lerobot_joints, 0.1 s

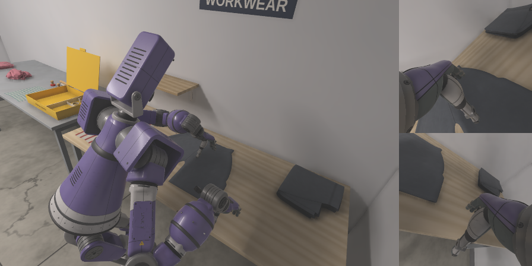R joints -19 38 48 143 56 -77 9, 285 -370 901, -5 0 -100, 100 0 -5, 96, tips 15 -12 123, 21 106 124, 4 106 125, -13 107 122. L joints 92 9 -72 113 33 -111 82, 452 -73 973, -1 0 -100, -100 0 1, 96, tips 15 12 123, 21 -106 124, 4 -106 125, -13 -107 122. Torso joints 427. Base. Camera -179 -687 1639, 58 62 -53, 76 -65 7
{"right_j1.pos": -18.9, "right_j2.pos": 38.3, "right_j3.pos": 47.8, "right_j4.pos": 142.9, "right_j5.pos": 56.1, "right_j6.pos": -76.8, "right_j7.pos": 8.6, "right_grip.pos": 100, "right_thumb_x.pos": 14.9, "right_thumb_y.pos": -12.0, "right_thumb_z.pos": 123.1, "right_index_x.pos": 21.1, "right_index_y.pos": 105.6, "right_index_z.pos": 124.2, "right_middle_x.pos": 3.9, "right_middle_y.pos": 106.3, "right_middle_z.pos": 125.3, "right_ring_x.pos": -12.6, "right_ring_y.pos": 106.7, "right_ring_z.pos": 121.6, "left_j1.pos": 92.3, "left_j2.pos": 9.3, "left_j3.pos": -71.7, "left_j4.pos": 113.2, "left_j5.pos": 33.5, "left_j6.pos": -110.9, "left_j7.pos": 82.2, "left_grip.pos": 100, "left_thumb_x.pos": 15.1, "left_thumb_y.pos": 12.0, "left_thumb_z.pos": 123.1, "left_index_x.pos": 21.1, "left_index_y.pos": -105.7, "left_index_z.pos": 124.2, "left_middle_x.pos": 4.0, "left_middle_y.pos": -106.2, "left_middle_z.pos": 125.3, "left_ring_x.pos": -12.5, "left_ring_y.pos": -106.8, "left_ring_z.pos": 121.6, "t1.pos": 427.5, "forward.pos": 0.0, "left.pos": 0.0, "turn_left.pos": 0.0}

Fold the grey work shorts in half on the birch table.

{"right_j1.pos": -18.7, "right_j2.pos": 38.7, "right_j3.pos": 49.0, "right_j4.pos": 143.7, "right_j5.pos": 56.8, "right_j6.pos": -77.4, "right_j7.pos": 9.1, "right_grip.pos": 100, "right_thumb_x.pos": 14.9, "right_thumb_y.pos": -12.0, "right_thumb_z.pos": 123.1, "right_index_x.pos": 21.1, "right_index_y.pos": 105.6, "right_index_z.pos": 124.3, "right_middle_x.pos": 3.9, "right_middle_y.pos": 106.3, "right_middle_z.pos": 125.3, "right_ring_x.pos": -12.6, "right_ring_y.pos": 106.7, "right_ring_z.pos": 121.6, "left_j1.pos": 91.7, "left_j2.pos": 7.6, "left_j3.pos": -68.0, "left_j4.pos": 114.4, "left_j5.pos": 30.6, "left_j6.pos": -114.8, "left_j7.pos": 79.3, "left_grip.pos": 100, "left_thumb_x.pos": 15.1, "left_thumb_y.pos": 12.0, "left_thumb_z.pos": 123.1, "left_index_x.pos": 21.1, "left_index_y.pos": -105.7, "left_index_z.pos": 124.2, "left_middle_x.pos": 4.0, "left_middle_y.pos": -106.2, "left_middle_z.pos": 125.3, "left_ring_x.pos": -12.5, "left_ring_y.pos": -106.8, "left_ring_z.pos": 121.6, "t1.pos": 403.7, "forward.pos": 0.1, "left.pos": 0.1, "turn_left.pos": 0.0}
